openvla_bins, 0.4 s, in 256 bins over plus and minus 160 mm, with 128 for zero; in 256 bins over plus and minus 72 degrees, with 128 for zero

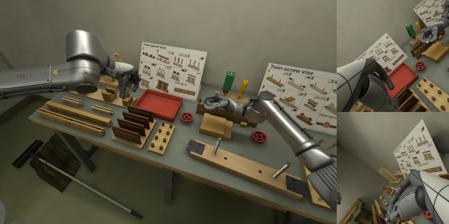R 155 -29 731, -96 25 -14, -28 -66 70, 0, tips 19 47 122, 19 61 124, 7 48 70, -11 46 62. L -139 -69 609, 0 70 72, -51 62 -60, 9, tips 17 -33 123, 18 -69 124, 7 -47 80, -11 -43 71. Base. Head 11 46. Camera 1508, 0 -69 -72

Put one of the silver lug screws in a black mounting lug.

109 122 122 124 116 137 0 128 128 128 128 128 128 128 128 128 128 128 128 128 128 128 128 128 128 22 128 128 128 128 128 128 128 128 128 128 128 128 128 128 128 128 128
